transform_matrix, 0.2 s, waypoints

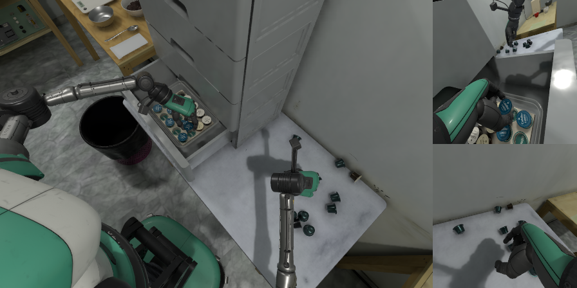R 579 -250 90, 26 33 -91, 51 -85 -16, 26, tips 15 18 124, 15 76 125, 7 43 74, -10 40 66, -21 39 60. L 510 150 93, -12 -19 -97, -50 86 -11, 13, tips 16 -27 124, 16 -65 125, 6 -45 62, -10 -43 56, -22 -42 51. Base. Camera 235 -205 850, 33 28 -90, 60 -80 -3
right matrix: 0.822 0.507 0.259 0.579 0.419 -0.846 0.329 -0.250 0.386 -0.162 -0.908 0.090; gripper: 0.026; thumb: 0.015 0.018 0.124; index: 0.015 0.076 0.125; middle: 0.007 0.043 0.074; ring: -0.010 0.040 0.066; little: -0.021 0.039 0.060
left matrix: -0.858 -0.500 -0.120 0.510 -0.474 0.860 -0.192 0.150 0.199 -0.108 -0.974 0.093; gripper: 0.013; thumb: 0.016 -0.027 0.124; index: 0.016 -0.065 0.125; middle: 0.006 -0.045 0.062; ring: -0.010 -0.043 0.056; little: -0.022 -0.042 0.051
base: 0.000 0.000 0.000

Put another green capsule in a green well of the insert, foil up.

right matrix: 0.898 0.359 0.253 0.590 0.299 -0.921 0.249 -0.264 0.322 -0.148 -0.935 0.084
left matrix: -0.846 -0.516 -0.135 0.514 -0.490 0.851 -0.188 0.154 0.212 -0.093 -0.973 0.082; gripper: 0.000; thumb: 0.017 -0.037 0.121; index: 0.016 -0.056 0.123; middle: 0.006 -0.044 0.063; ring: -0.010 -0.044 0.055; little: -0.021 -0.041 0.051
